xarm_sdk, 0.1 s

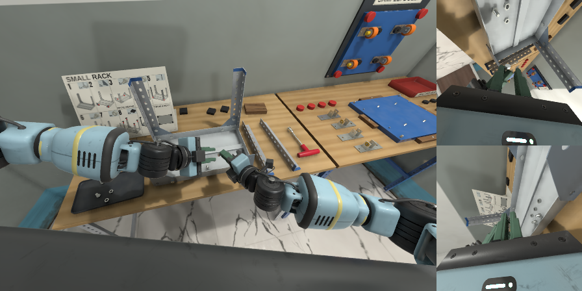R 494 13 126, 77 58 -27, -8 -33 -94, 6. L 479 57 141, 58 -58 -58, 76 11 64, 22. Base. Head 5 49. Camera 141 6 576, 66 5 -75, 8 -100 0
right.set_servo_cartesian([493.9, 13.0, 126.1, -106.0, -11.8, -49.4])
right.set_gripper_position(48)
left.set_servo_cartesian([479.0, 57.3, 141.5, 132.0, 30.1, 69.3])
left.set_gripper_position(173)
base.move(0.0, 0.0, 0.0)
head.move(4.6, 48.7)

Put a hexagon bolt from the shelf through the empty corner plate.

right.set_servo_cartesian([494.0, 13.0, 126.0, -106.1, -11.9, -49.4])
right.set_gripper_position(0)
left.set_servo_cartesian([480.6, 56.4, 138.5, 132.0, 30.1, 69.3])
base.move(0.0, 0.1, 0.0)
head.move(4.7, 48.7)
